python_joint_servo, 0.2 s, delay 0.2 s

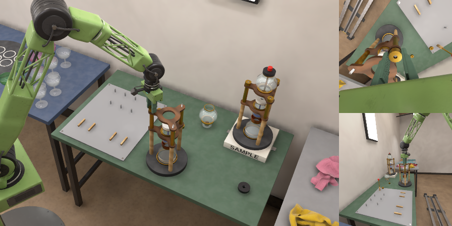R joints 14 24 111 0 45 168, 720 -170 319, 0 0 -100, 4 100 0, 29. Torso joints 571. Base. Camera 5 -1258 1556, 43 58 -69, 82 -57 4
arm.servo_j([0.250, 0.421, 1.939, -0.005, 0.781, 2.934])
arm.gripper.move(0.029)
torso.move(0.571)
base.move(0.000, 0.000, 0.000)

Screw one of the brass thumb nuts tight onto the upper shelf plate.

arm.servo_j([0.249, 0.421, 1.939, -0.005, 0.781, 2.849])
arm.gripper.move(0.044)
